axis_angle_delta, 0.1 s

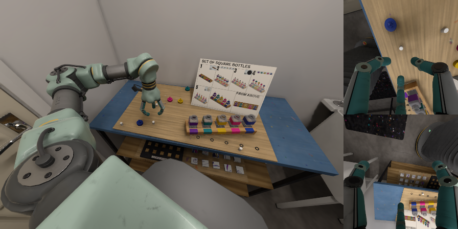R 334 -419 279, 0 0 -100, 0 100 0, 142, tips 0 -82 147, 71 41 147, -71 41 147. L 401 354 129, 0 0 -100, 79 61 0, 51, tips 0 34 147, 29 -16 147, -29 -16 146. Base. Head 32 47. Camera 92 43 561, 57 37 -73, 54 -84 0

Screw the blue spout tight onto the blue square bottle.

right position: 0.0 0.0 0.0
left position: -3.6 6.6 -3.6; rotation: 0.00 0.00 1.00 8.7; gripper: 5.0; thumb: 0.0 0.0 0.0; index: 0.0 0.0 0.0; middle: 0.0 0.0 0.0
base: 0.0 0.0 0.0
